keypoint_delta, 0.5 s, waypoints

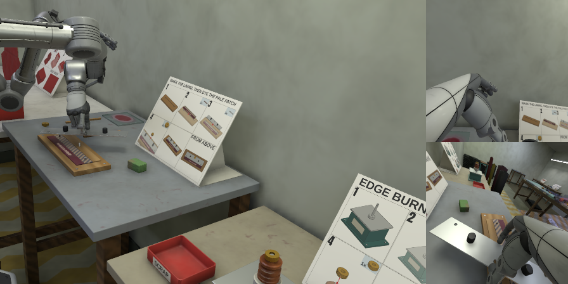R -417 484 1346, 20 98 5, 9 3 -100, 30, tips 14 16 125, 17 77 124, 7 49 67, -11 47 60. L -421 211 1568, 72 55 -42, -63 26 -73, 104, tips 9 10 133, 25 -112 135, 7 -113 135, -11 -113 131. Camera 558, 3 34 94, 100 -9 0

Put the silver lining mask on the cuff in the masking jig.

R486504492514500465484499498t502528493i505475489m500500500r500499501 L500500500501500499501500499
